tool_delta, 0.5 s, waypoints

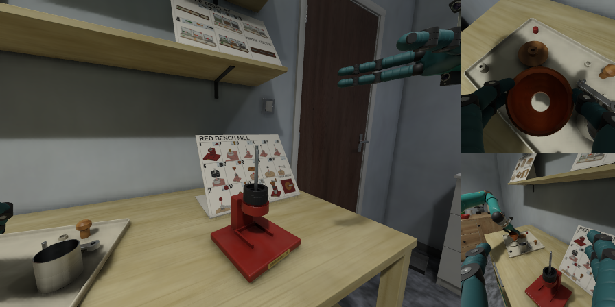R 228 -110 268, -98 7 20, 19 -6 98, 126, tips 0 -75 146, 12 74 147, -12 74 147. L -412 150 187, -58 75 33, 58 9 81, 79, tips 0 52 146, 12 -39 146, -12 -48 147. Base. Camera 275, 0 14 99, 100 0 0

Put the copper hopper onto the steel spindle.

R500500500 L598602368484502519485t500489500i500504499m500514500
